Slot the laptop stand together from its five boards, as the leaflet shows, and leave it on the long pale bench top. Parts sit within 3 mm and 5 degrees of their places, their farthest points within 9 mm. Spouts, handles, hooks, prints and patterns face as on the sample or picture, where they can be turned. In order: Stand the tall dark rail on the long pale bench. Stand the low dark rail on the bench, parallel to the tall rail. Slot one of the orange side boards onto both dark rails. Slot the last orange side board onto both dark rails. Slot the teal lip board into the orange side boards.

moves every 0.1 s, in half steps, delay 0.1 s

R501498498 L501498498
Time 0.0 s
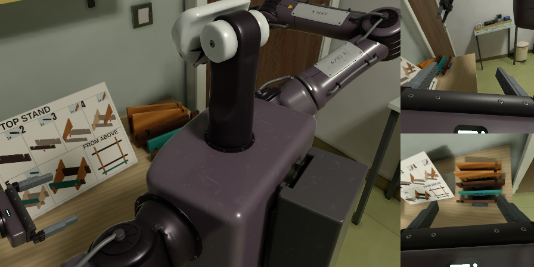C537 R505637530439574528569531565110e600580453 L424655405575511565560531426110e415622290

B499498502
B496493506
B491487512
B486480518
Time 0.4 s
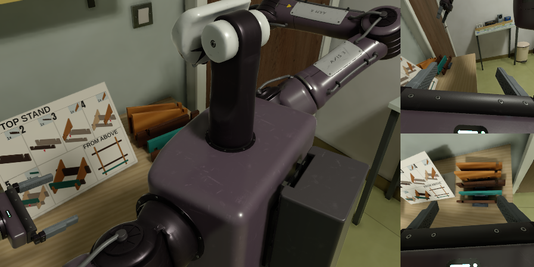C537 R504636531439574528568531566110e600580454 L425655405574511566561531427110e417622290

B483473524
B479467530
B476462535
B473457539
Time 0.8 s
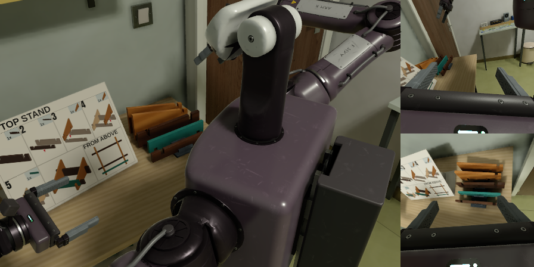C537 R506636535437574523562531572110e606580465 L437655403569511572566531432110e435622288

B471452543
B469448547
B467445550
B466443551
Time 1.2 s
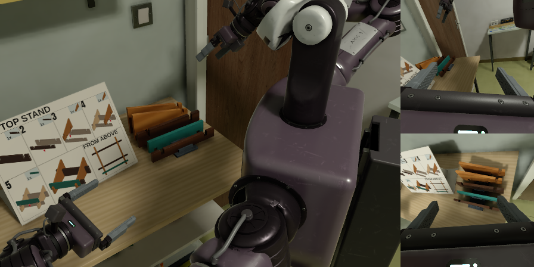C537 R506636543434574514552531580110e615580486 L456655402558511581575531442110e468622288

L502500501 B465441553
B464441553
B464441554
B465441553
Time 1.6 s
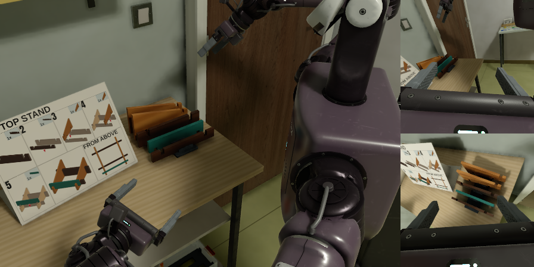C537 R505637552433574503538531587110e621580514 L479655405544511589583531455110e509622294

B466442552
B466445550
B468448547
B471452543
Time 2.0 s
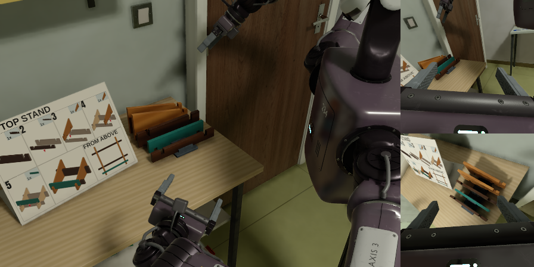C537 R502637561433574492524532592110e623580542 L500655412529511595590531468110e547622307

B473456540
B476462535
B479467530
B483473525
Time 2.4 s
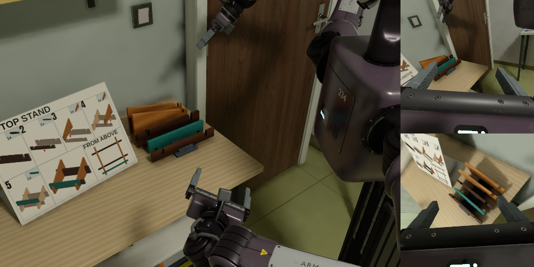C537 R500637567435574484513532594110e622580563 L514655419518511598593531479110e576622321

B487479520
B491486514
B495492507
hold
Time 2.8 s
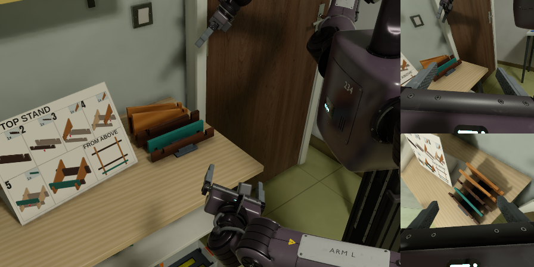C537 R498637569436574481508532595110e620580574 L521655422513511599594531484110e589622329

hold
hold
R504498500
hold
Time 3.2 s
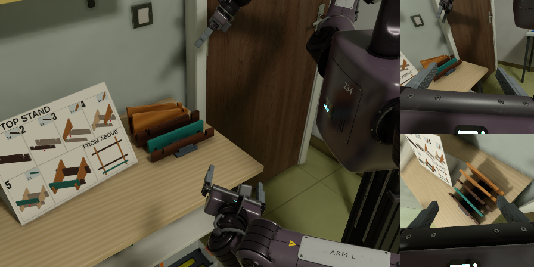C537 R498637569436574481508531595110e620580574 L521655422513511599594531484110e590622329

hold
hold
hold
hold
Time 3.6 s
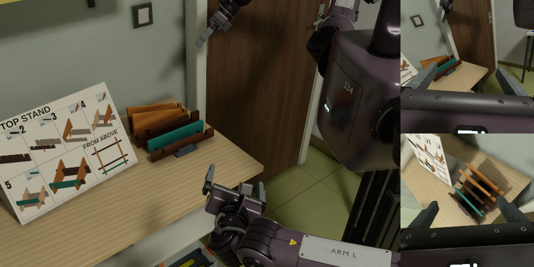C537 R498637569436574481508531595110e620580574 L521655422513511599594531484110e590622329

R502498496
R497502492503498499500
R493506483505496498500
R486510473506492496500
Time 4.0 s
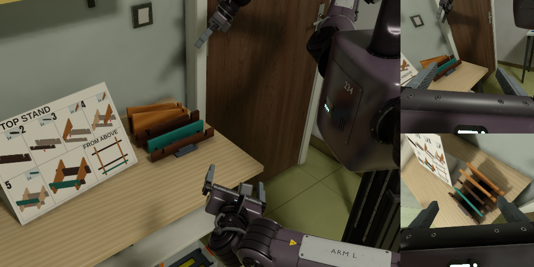C537 R497637568436575481507530595110e619580574 L521655422513511599594531484110e590622329

R480514463509490495500
R476518455511490496500
R476524444511486496500
R477528438512484495500e439510519
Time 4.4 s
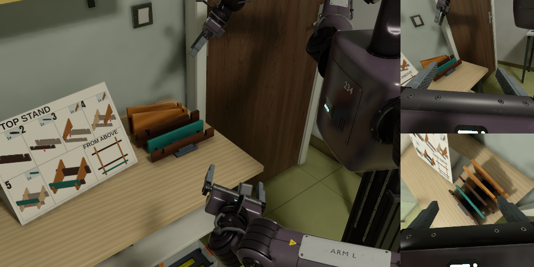C537 R492641559440578482501523597110e612579577 L521655422513511599594531484110e590622329

R476530430512484495500e431516522
R478534427511484496500e429520518
R482536424510484498500e429526517
R487536422507484499500e431536517
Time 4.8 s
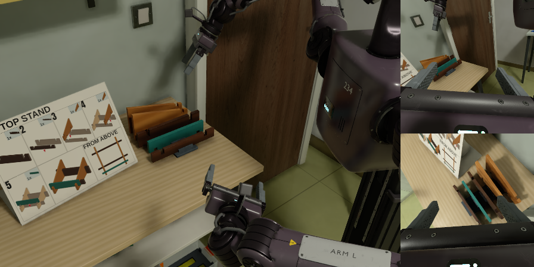C537 R486649544445582481489515598110e598581581 L521655422513511599594531484110e590622329

R491534424506484501500e433548518
R494532430504488502500e438556517
R499530439501490503500e449560513
R501526452500494504500e459566511
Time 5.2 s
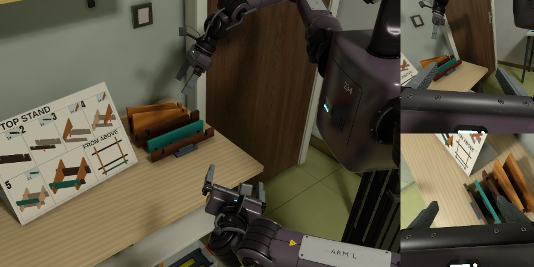C537 R484656528447582479479511597110e583591584 L521655422513511599594531484110e590622329

R504522464499498506500e471570510
R505518480499502506500e484572510
R506516496499506506500e495566506
R507514512499510506500e503564504
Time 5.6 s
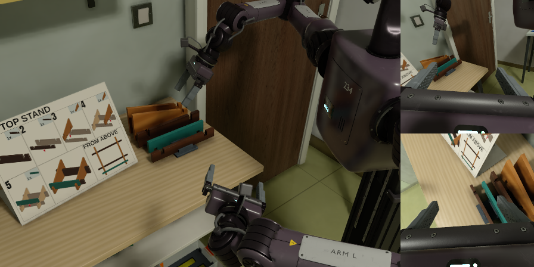C537 R484661521444580479478510597110e577607587 L521655422513511599594531484110e590622329

R508512524502512505500e512558503
R513514537503514504500e520550501
R512512548503518504500e528542502
R516512554505518504500e530536497
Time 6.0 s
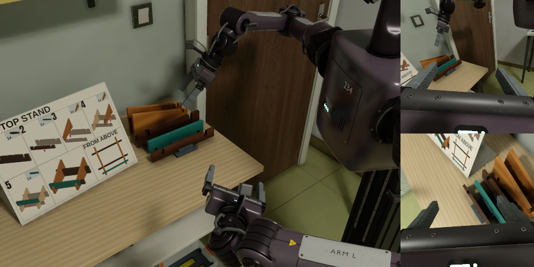C537 R485665528439578485487509599110e580622587 L521655422513511599594531484110e590621329

R517510557507518504500e531530500
R519508556508518502500e530522502
R519508552506516501500e526518497
R517506546506514501500e525512499
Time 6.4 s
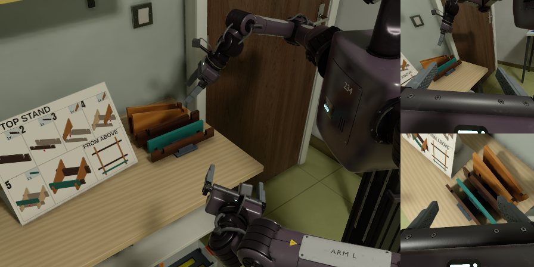C537 R489667540437577498501504600110e588631587 L521655422513511599594531484110e590622329

R515504538504510500500e517506497
R514502527504508500500e510504498
R510502516e506496501
Re502496501
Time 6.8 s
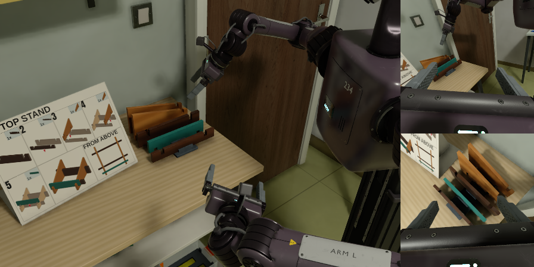C537 R492668548437577505508500600110e593634586 L521655422513511599594531484110e590622329

hold
hold
hold
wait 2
R505496498
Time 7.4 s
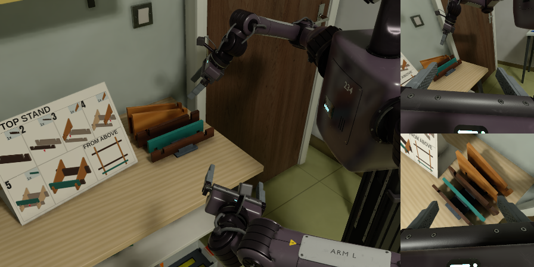C537 R492669548437577505508500600110e593634586 L521655422513511599594531484110e590622329

hold
hold
hold
R496506500500496500460
R490512502499490502460
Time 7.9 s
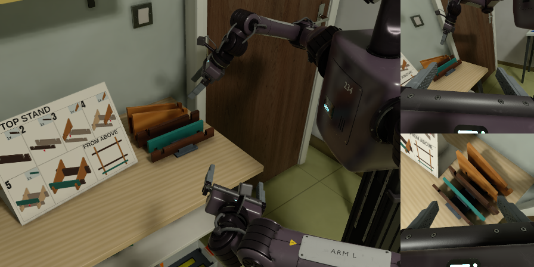C537 R492668548437577505508500600110e593634586 L521655422513511599594531484110e590622329

R487518505498486504460
R486520506500484504500
R484522505500484504500
R483522503498484504460
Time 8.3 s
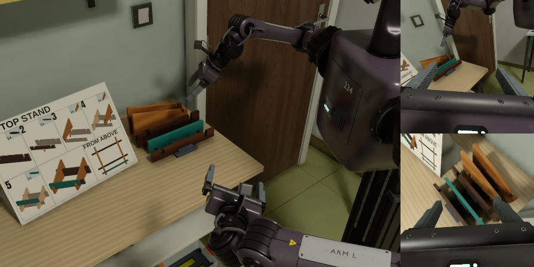C537 R488673549435576497497501600088e596638585 L521655422513511599594531484110e590622329

R483520503498482504460
R485520504500482504468
R485522504500484504500
R485522504498484504500
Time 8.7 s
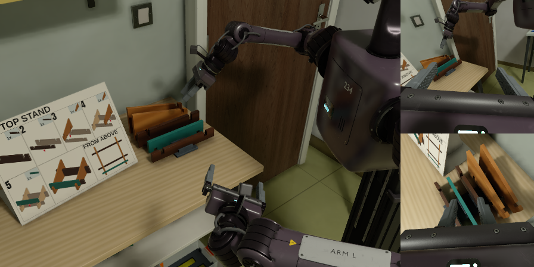C537 R484678550434574488484501599034e599640584 L521655422513511599594531484110e590622329

R485522504498482504500
R483520503500482504500
R483520503500484504500
R485520504498484504500
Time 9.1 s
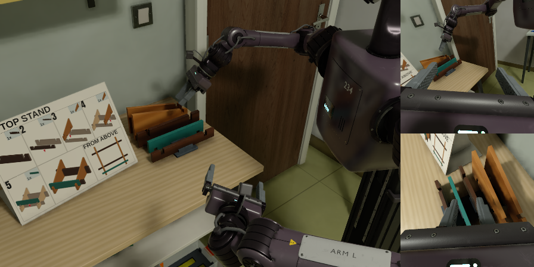C537 R480683551434572479471501596034e598640584 L521655422513511599594531484110e590622329

R487520505498484504500
R485522504500482504500
R485522504501482503500
R485522504499484502500
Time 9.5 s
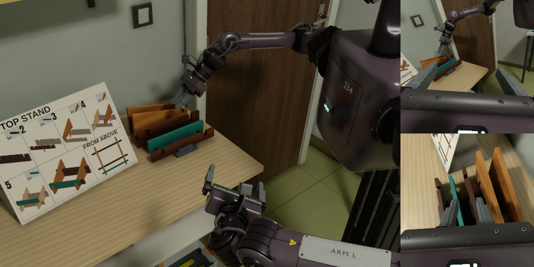C537 R476689551436571470458501591034e595638585 L521655422513511599594531484110e590622329

R486522502498484504500
R486524502498484504500e470470507
R487528500498486504500e465464507
R488532501501488503500
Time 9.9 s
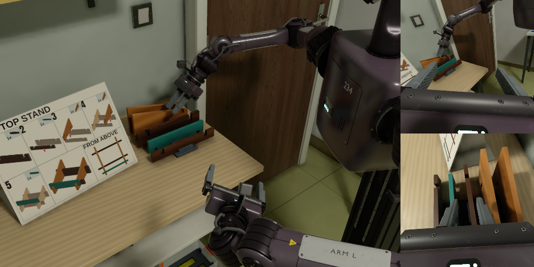C537 R472694552439569461447501585034e590633586 L521655422513511599594531484110e590622329

R491534500501492503500
R493532496499496502500
R497532496
R498532499
